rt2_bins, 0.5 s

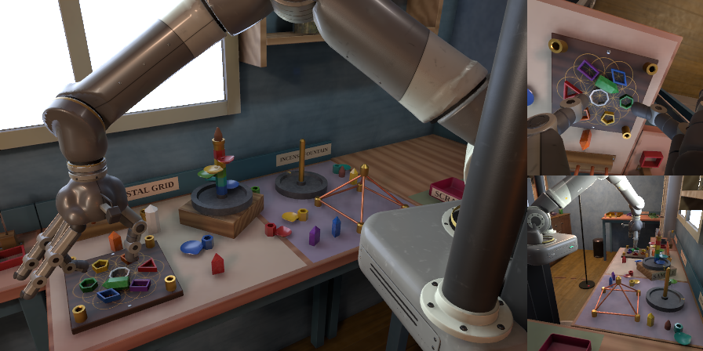R 330 592 75, -2 5 -100, -42 91 6, 65, tips 0 -55 176, 30 124 157, 0 34 162, -30 124 157. Camera -316 446 519, 88 -23 -42, -25 -97 -1

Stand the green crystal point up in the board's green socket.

0 125 117 125 125 126 200 190 128 142 114 128 128 128 128 125 127 128 128 128
